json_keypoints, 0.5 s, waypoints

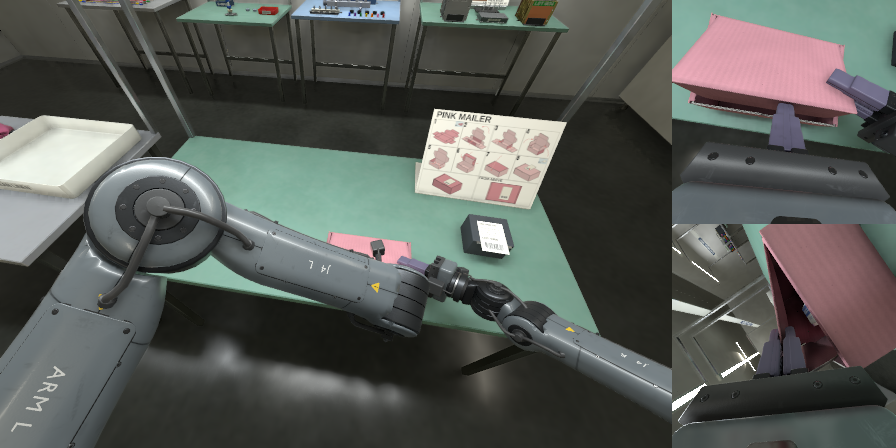R 583 -120 121, 45 86 -23, -41 -4 -91, 7. L 521 -50 135, 60 -1 -80, -1 -100 0, 0. Base. Head 8 52. Camera 234 10 712, 61 8 -79, 14 -99 0
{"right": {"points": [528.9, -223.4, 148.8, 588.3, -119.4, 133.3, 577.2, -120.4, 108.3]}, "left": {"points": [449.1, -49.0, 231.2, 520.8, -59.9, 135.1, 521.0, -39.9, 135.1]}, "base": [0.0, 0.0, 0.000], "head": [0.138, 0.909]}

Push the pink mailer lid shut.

{"right": {"points": [528.3, -224.6, 142.4, 583.9, -119.0, 125.9, 575.5, -119.4, 107.5]}, "left": {"points": [513.0, -29.8, 264.1, 558.6, -40.6, 153.1, 558.7, -20.6, 153.0]}, "base": [0.1, 0.0, 0.000]}
